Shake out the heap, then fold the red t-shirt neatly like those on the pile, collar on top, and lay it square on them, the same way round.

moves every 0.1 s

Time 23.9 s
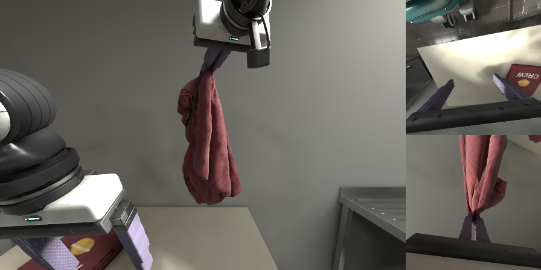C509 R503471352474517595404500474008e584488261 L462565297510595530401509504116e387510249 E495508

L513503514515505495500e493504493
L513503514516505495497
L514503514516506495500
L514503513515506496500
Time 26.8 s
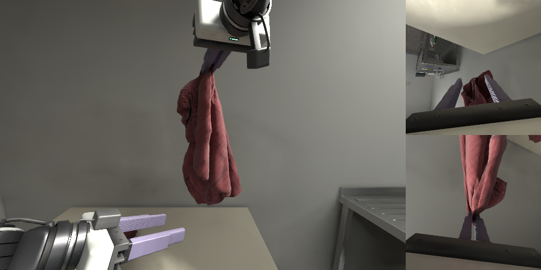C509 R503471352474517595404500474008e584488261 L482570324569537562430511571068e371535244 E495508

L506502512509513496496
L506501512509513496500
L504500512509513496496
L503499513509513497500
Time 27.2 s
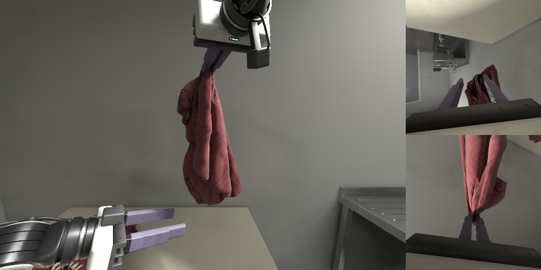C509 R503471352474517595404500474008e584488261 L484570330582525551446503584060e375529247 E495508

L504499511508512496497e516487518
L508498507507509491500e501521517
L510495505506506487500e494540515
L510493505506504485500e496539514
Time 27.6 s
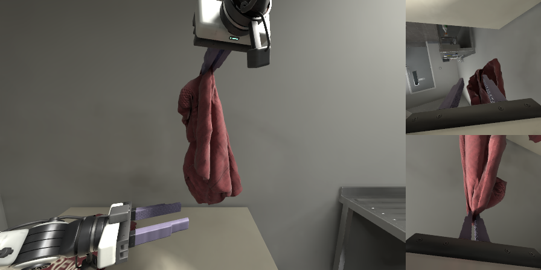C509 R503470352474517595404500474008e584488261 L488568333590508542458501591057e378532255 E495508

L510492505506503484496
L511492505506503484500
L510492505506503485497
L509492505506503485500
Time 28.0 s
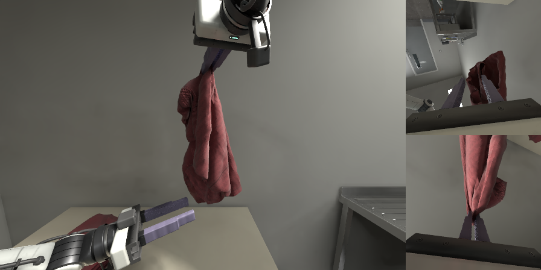C509 R503470352474517595404500474008e584488260 L492565335591483537463502593050e380545262 E495508

L509492505505503484500
L510493504505503484500
L509493504506504485496
L509493505506504485500
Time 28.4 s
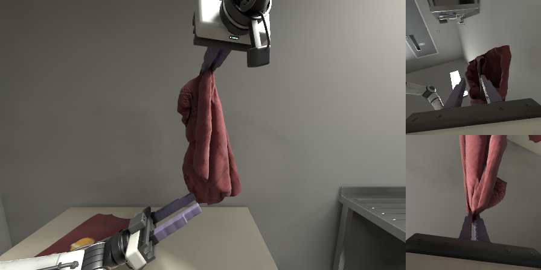C509 R503470352474517595404500474008e584488261 L496561337586459529469501595046e387556271 E495508

L509493504506503485500e525522520
L508493504506503485500e526521518
L507494504505503486500e526520516
L505497502503502491500e517515509
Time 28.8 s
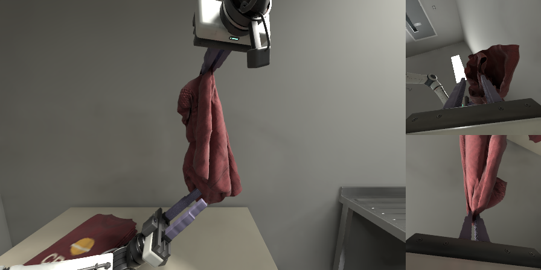C509 R503470352474517595404500474008e584488260 L500559339577439521474500597046e398566279 E495508

L502499500501500497497e506506503
L499499499500500499500
hold
hold
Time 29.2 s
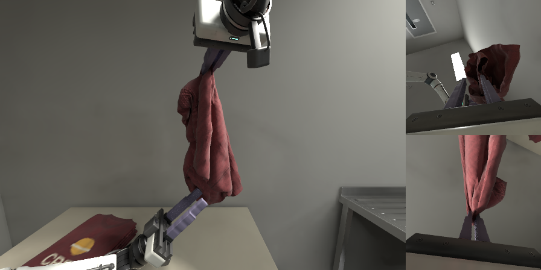C509 R503470352474517595404500474008e584488261 L500559339576438520474500597043e399567280 E495508

hold
hold
L500500500
hold
hold
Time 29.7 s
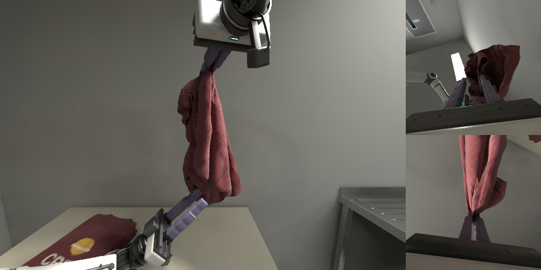C509 R503470352474517595404500474008e584488261 L500559339576438520474500597043e399567279 E495508

hold
hold
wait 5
L506494494
L513488489
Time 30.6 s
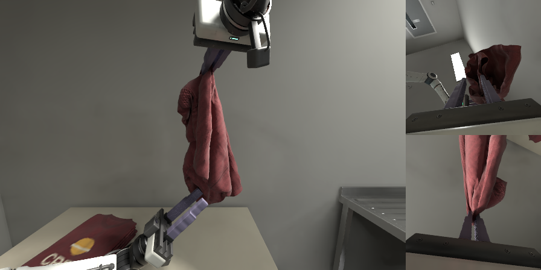C509 R503470352474517595404500474008e584488260 L501558338576438520474500597043e399567279 E495508

L519484493
L521483501
L522482506
L521484506
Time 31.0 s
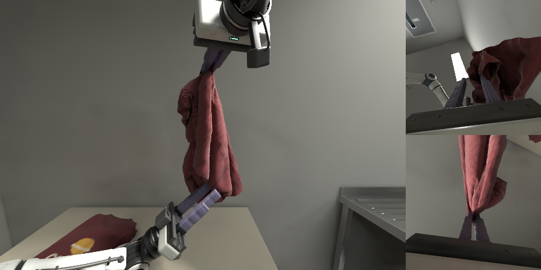C509 R503470352474517595404500474008e584488260 L509551338576438520474500597043e402565282 E495508

L513490503
L504497501
hold
L499500500500500500460
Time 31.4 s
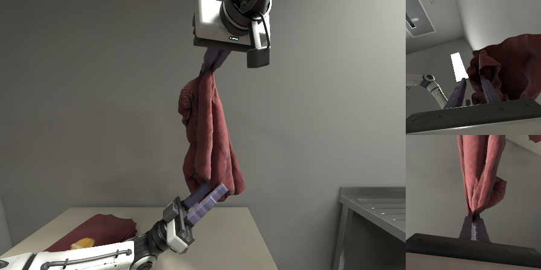C509 R503470352474517595404500474008e584488261 L513548339576438520474500597043e405565283 E495508

L500500500500500500460
L500500500500500500460
L500500500500500500468
hold
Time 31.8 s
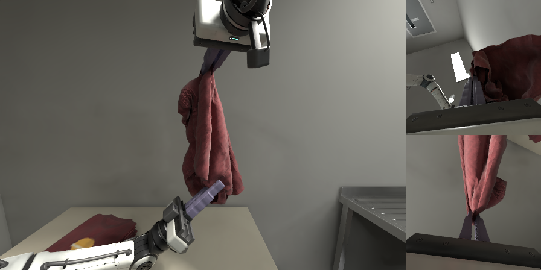C509 R503470352474517595404500474008e584488261 L513548339576438520474500597002e405565283 E495508

hold
hold
hold
hold
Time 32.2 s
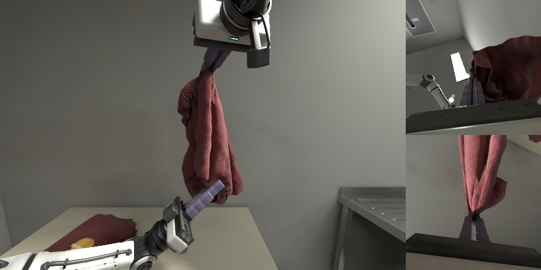C509 R503470352474517595404500474008e584488261 L513548339576438520474500597002e405565283 E495508

hold
hold
hold
hold
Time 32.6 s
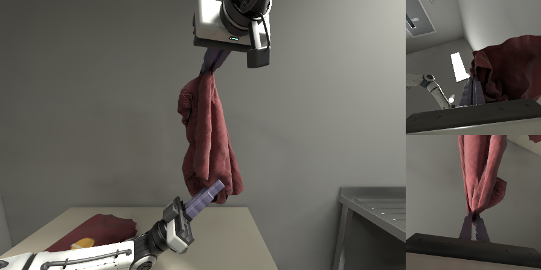C509 R503470352474517595404500474008e584488261 L513548339576438520474500597002e405565283 E495508

hold
hold
hold
hold
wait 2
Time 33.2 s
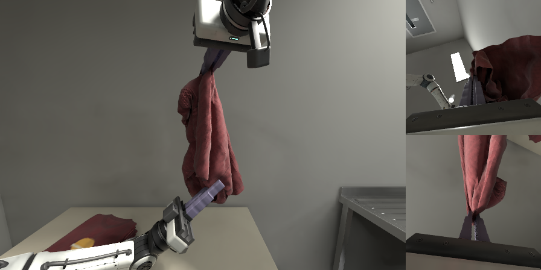C509 R503470352474517595404500474008e584488261 L513548339576438520474500597002e405565283 E495508

R513507503499500500500 L484492503498497504500e482483492
R526514507498500499500 L468485507497495509500
R531517508497499499500 L462482508497495511500
R531517508497500499500 L462482508497495510500
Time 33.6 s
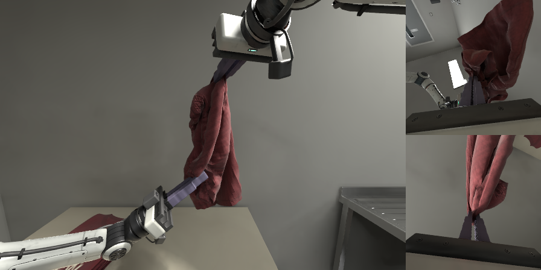C509 R513476355474521594404500473008e591491261 L500542341581449528467500594002e393555276 E495508

R531517508497500499500 L462483509497494509500
R530517508497500499500 L463483509497494509500e474474472
R530517508497500499500 L463483508496495509500e478473472
R529518508497500499500 L464481508496494509500e481474471
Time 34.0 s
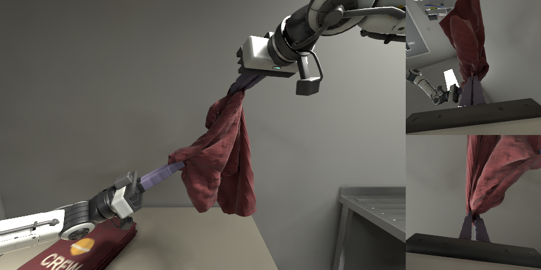C509 R527484359474525593404500473008e602498261 L483535345584462538459501591002e381544264 E495508

R520527504494499498500 L471473508497491508500
R510537501491498497500e511510501 L480464507497487506500
R505542499489497497500e508508502 L484459507496486504500
R505543498489497497500e508509503 L484459506496486504500
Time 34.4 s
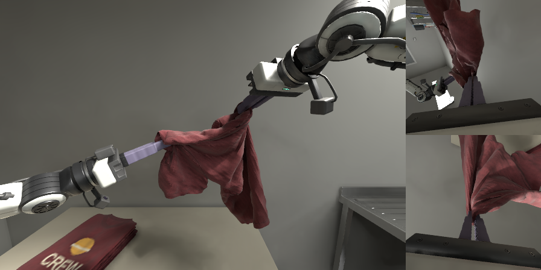C509 R531500359472538588405500470008e608503262 L474519348579472555443501582002e375535253 E495508

R505543499489497496500 L483459507497485504500
R505541499489497496500 L484460507497486504500
R504532499491498497500 L488470505497489504500e496512501
R504523499494498498500 L490478503498492503500e498523508
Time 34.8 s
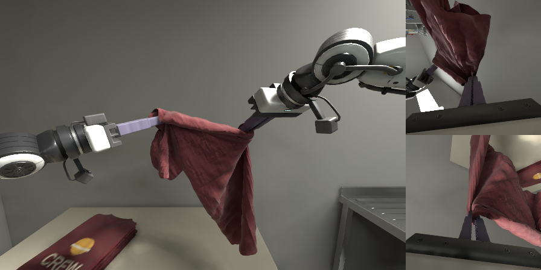C509 R533515359472551581406500467008e610507264 L469505350570479568430500572002e373535249 E495508

R503519499495498498500 L487482505499493501500e499517507
R503518500495499498500 L490482503499494501500e501506505
R503515500496500498540 L492484502499494501500e502499503
R502508500498500499540 L494490501
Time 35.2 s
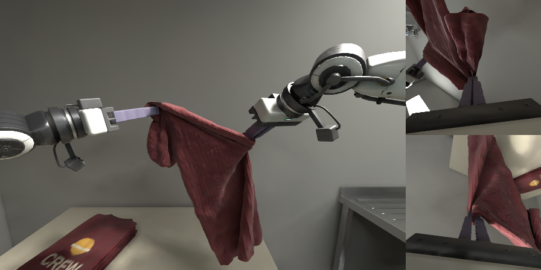C509 R534523359471557577406499465009e611508265 L466498351563483576423500564002e374538251 E495508

R501502499500500499540 L496495501
R501500500500500500540
R499499500500499500540
R499499500500499500523
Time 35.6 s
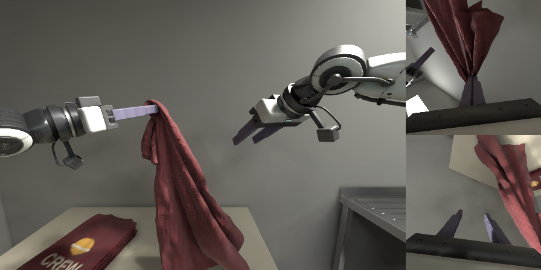C509 R534523359471557577406500465070e611509265 L465497351563483576423500564002e374538251 E495508

hold
hold
R505504497 L503493500
R515512492499500499500 L508480502500498500500
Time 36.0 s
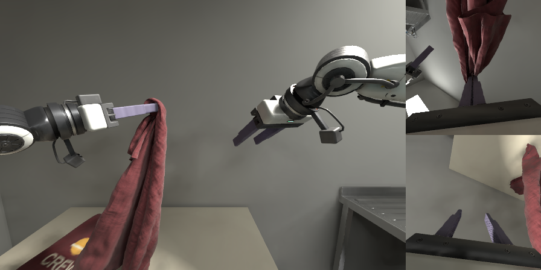C509 R535524358471557577406500465070e612509265 L465496352563482576423500564002e374538251 E495508

R523517487498500499500 L514469503499497501500
R525518485498500499500 L516465503498496501500
R524518485498500499500 L514465503499496501500
R523519486497500499500e518515485 L512466503499497500500
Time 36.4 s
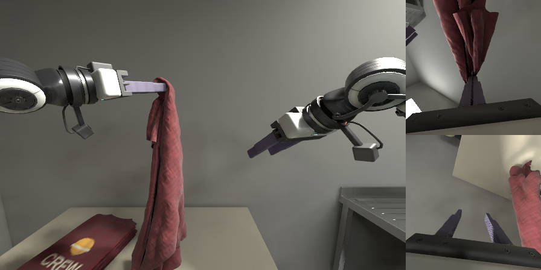C509 R545531352472560575406500465070e621517259 L471482353559485579420500560002e381529258 E495508

R524519486 L512466504499497500500
R525519486497501499500 L513466503499496501500e521474508
R525519486497501499500 L514466503499496501500e522473506
R524519486497500499500 L513466503499496500500e524474506
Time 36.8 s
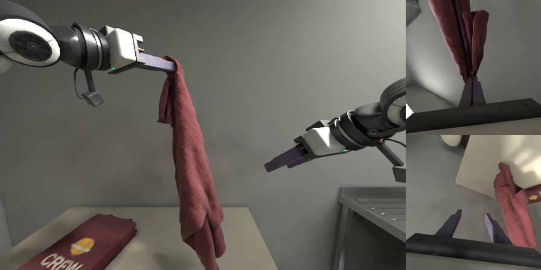C509 R556540346473563573406500465070e628525253 L477467354555488582417500556002e390518262 E495508

R519515489 L513466503499497500500e525476506
R509507494 L513466503499497501500e527477505
L513466503499496501500e530476503
L512466504499496500500e532477502
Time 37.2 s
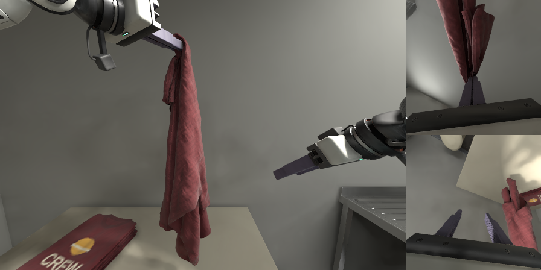C509 R561544343473564572406500465070e631530249 L484450356551491586414500551002e402507264 E495508

L510472503500497500500
R500500500 L506486501
hold
hold
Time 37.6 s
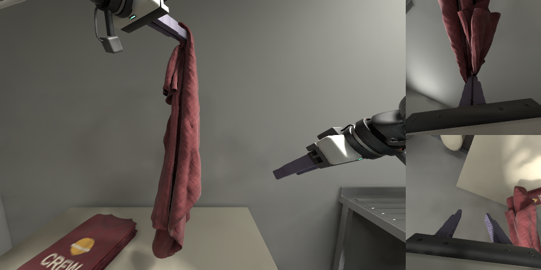C509 R561544343473564572406500465070e631530249 L486445357549491586413500550002e409503264 E495508

hold
hold
hold
hold
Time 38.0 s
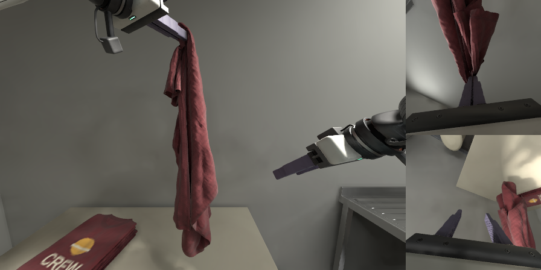C509 R561544343473564572406500465070e631530250 L486445357549491586413500550002e409503264 E495508

hold
hold
hold
hold
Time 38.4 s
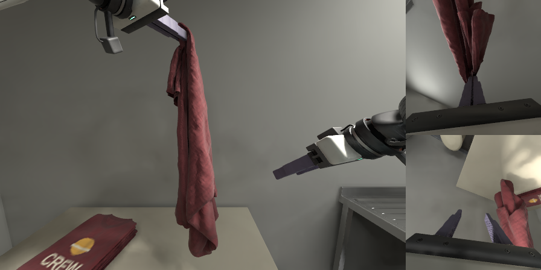C509 R561544343473564572406500465070e631530249 L486445357549491586413500550002e409503264 E495508

hold
hold
hold
hold
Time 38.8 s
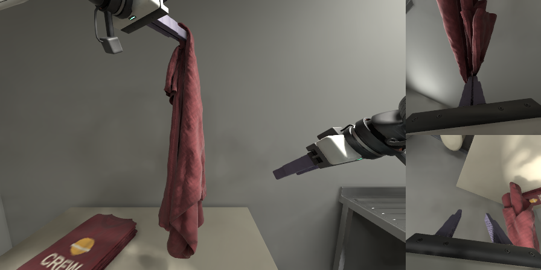C509 R561544343473564572406500465070e631530249 L486445357549491586413500550002e409503264 E495508

hold
hold
hold
hold
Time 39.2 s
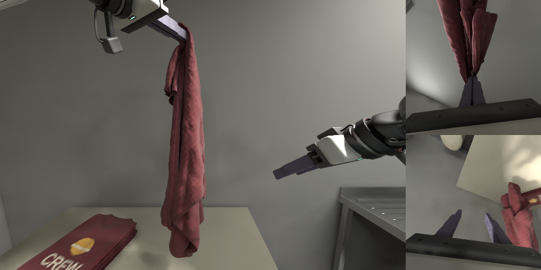C509 R561544343473564572406500465070e631530249 L486445357549491586413500550002e409503264 E495508

hold
hold
hold
hold
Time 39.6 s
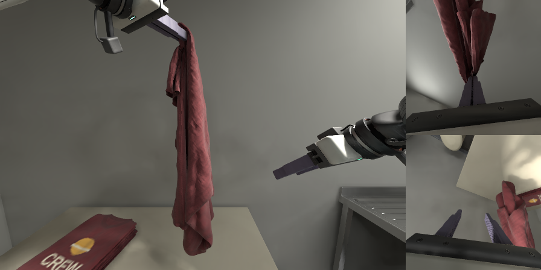C509 R561544343473564572406500465070e631530249 L486445357549491586413500550002e409503264 E495508

hold
hold
hold
hold
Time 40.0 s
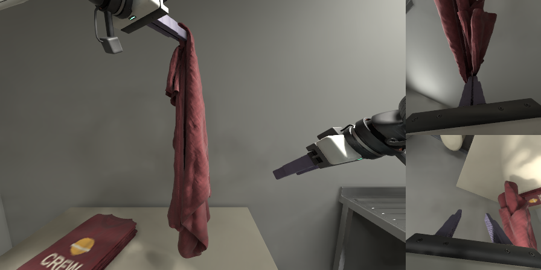C509 R561544343473564572406500465070e631530249 L486445357549491586413500550002e409503264 E495508

hold
hold
hold
hold
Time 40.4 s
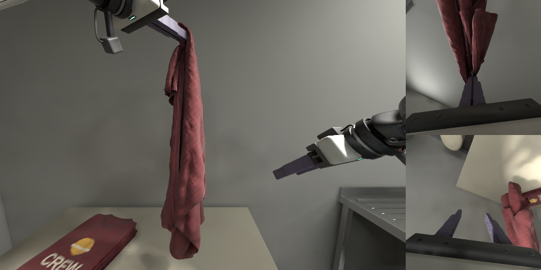C509 R561544343473564572406500465070e631530249 L486445357549491586413500550002e409503264 E495508

hold
hold
hold
hold
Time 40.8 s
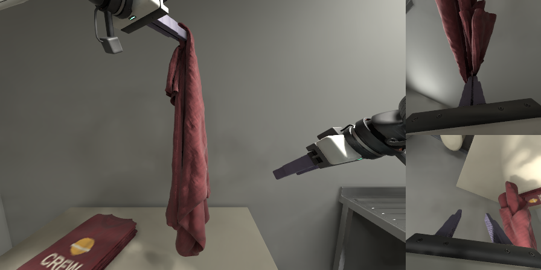C509 R561544343473564572406500465070e631530249 L486445357549491586413500550002e409503264 E495508

hold
hold
hold
hold
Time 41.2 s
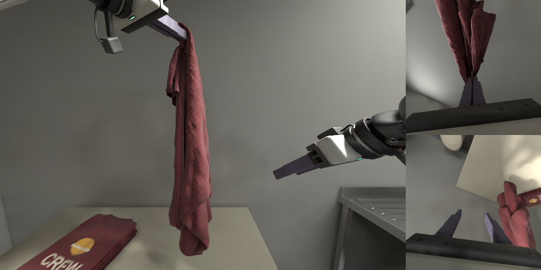C509 R561544343473564572406500465070e631530249 L486445357549491586413500550002e409503264 E495508

hold
hold
hold
hold
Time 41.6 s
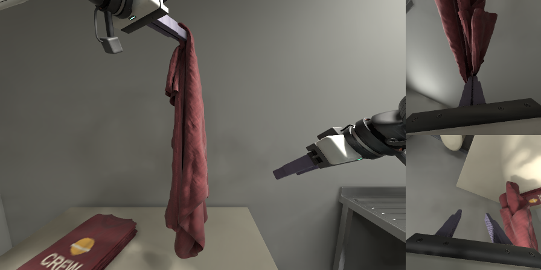C509 R561544343473564572406500465070e631530249 L486445357549491586413500550002e409503264 E495508

hold
hold
hold
hold
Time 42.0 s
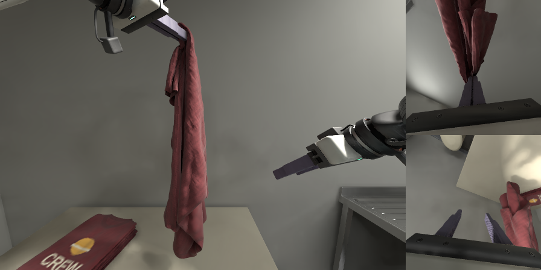C509 R561544343473564572406500465070e631530249 L486445357549491586413500550002e409503264 E495508

hold
hold
hold
hold
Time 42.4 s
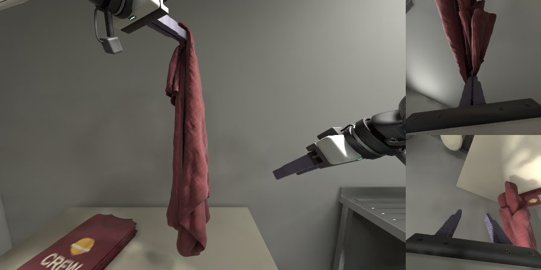C509 R561544343473564572406500465070e631530249 L486445357549491586413500550002e409503264 E495508

hold
hold
hold
hold
Re501507505
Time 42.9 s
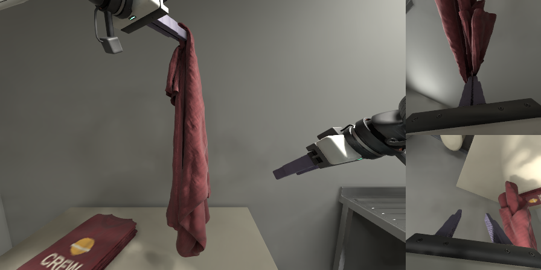C509 R561544343473564572406500465070e631530250 L486445357549491586413500550002e409503264 E495508

Re501512509
Re500511509
Re500512509
Re500511508
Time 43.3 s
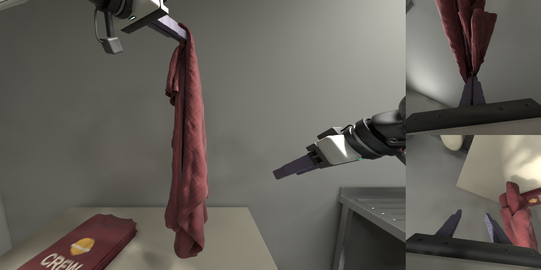C509 R561544343473564572406500465070e631535253 L486445357549491586413500550002e409503264 E495508

Re500510507
Re498509509
Re498511510
Re498512510
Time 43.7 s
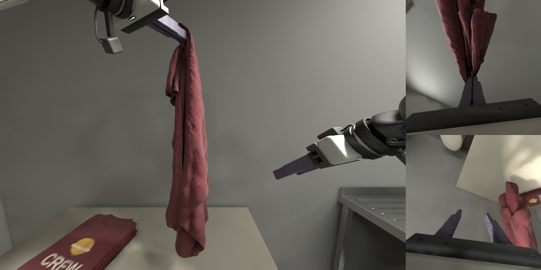C509 R561544343473564572406500465070e631540257 L486445357549491586413500550002e409503264 E495508

Re498511509
Re497511510
Re496511511
Re497513510
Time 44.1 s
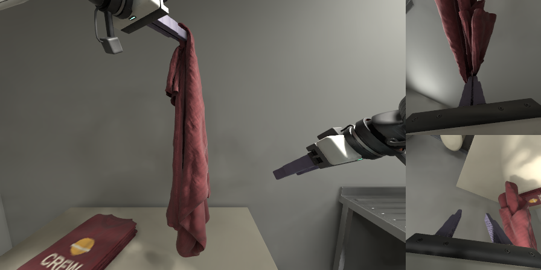C509 R561544343473564572406500465070e630545261 L486445357549491586413500550002e409503264 E495508

Re495513512
Re495514512
Re493515514
Re491516517
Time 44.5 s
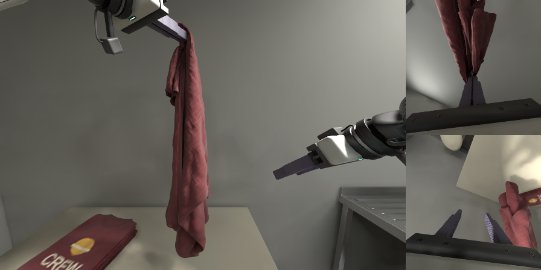C509 R561544343473564572406500465070e627551267 L486445357549491586413500550002e409503264 E495508

R500500501e489517517 Le500500500
R498504506505500502500e497518503
R495509512511499505500e510520483
R493512514515498506500e516519471
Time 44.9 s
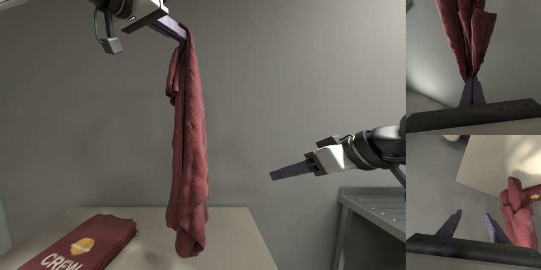C509 R560546346470557576407499464070e627559267 L486445357549491586413500550002e409503264 E495508

R492512514516498507500
R491511514516498507500
R492511514516498506500
R492511514516498507500
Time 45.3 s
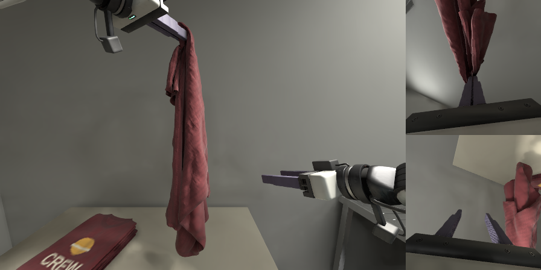C509 R556551353463531588408499462070e633564254 L486445357549491586413500550002e409503264 E495508

R491512513516498507500
R491512512516498507500
R491511512516497507500e496527494
R490511512516497506500e488548499
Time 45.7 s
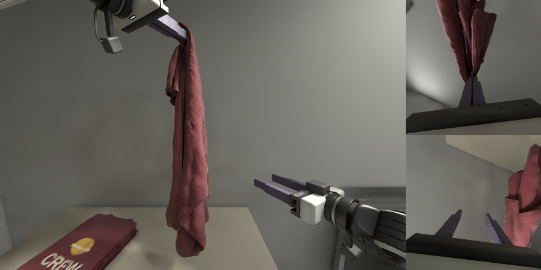C509 R552557359458506590409499458070e634570248 L486445357549491586413500550002e409503264 E495508

R492512512516498506500e475570500
R493514509511494504500e480551496
R491515505504488501500e499503497
R489512502500485500500e513470502
